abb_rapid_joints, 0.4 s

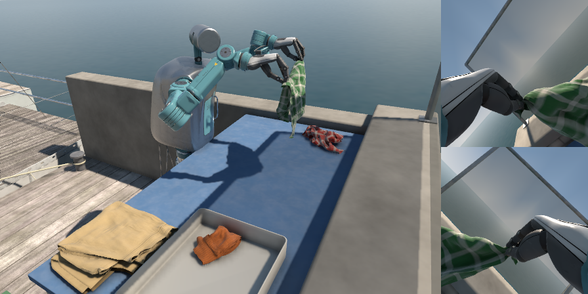R joints 98 78 -44 117 55 -68 39, 548 -403 454, 68 -10 -73, 73 -2 69, 0, tips 15 38 124, 22 51 126, 3 48 124. L joints 118 13 -71 97 35 -82 63, 596 -39 454, 67 -10 -73, -70 24 -67, 0, tips 15 -37 124, 21 -49 125, 7 -48 125. Torso joints 231. Base. Camera 595 -1519 752, -22 86 -46, 97 24 -3
T_ROB_R: MoveAbsJ [98.0,78.2,-43.7,117.1,55.5,-67.8,38.7], vmax, fine, tool0;
T_ROB_R: g_MoveTo 0.0;
T_ROB_R: Set_thumb [15.0,38.0,124.4];
T_ROB_R: Set_index [21.7,50.6,125.8];
T_ROB_R: Set_middle [2.7,47.7,124.4];
T_ROB_L: MoveAbsJ [118.4,12.8,-71.2,97.4,34.7,-81.8,63.1], vmax, fine, tool0;
T_ROB_L: g_MoveTo 0.0;
T_ROB_L: Set_thumb [15.4,-37.0,124.5];
T_ROB_L: Set_index [21.3,-49.4,125.4];
T_ROB_L: Set_middle [6.5,-48.5,124.7];
Set_torso [231.4];
Set_base [0.0,0.0,0.0];

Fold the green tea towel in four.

T_ROB_R: MoveAbsJ [96.7,82.0,-43.1,116.1,58.3,-64.0,36.7], vmax, fine, tool0;
T_ROB_R: Set_thumb [20.2,74.4,105.5];
T_ROB_R: Set_index [17.8,24.0,111.6];
T_ROB_R: Set_middle [5.3,37.6,118.4];
T_ROB_L: MoveAbsJ [117.9,17.0,-71.2,99.4,35.4,-79.9,61.9], vmax, fine, tool0;
T_ROB_L: Set_thumb [19.9,-74.4,105.5];
T_ROB_L: Set_index [18.1,-24.2,111.3];
T_ROB_L: Set_middle [5.5,-37.1,117.9];
Set_torso [232.9];
Set_base [0.0,-0.3,0.0];
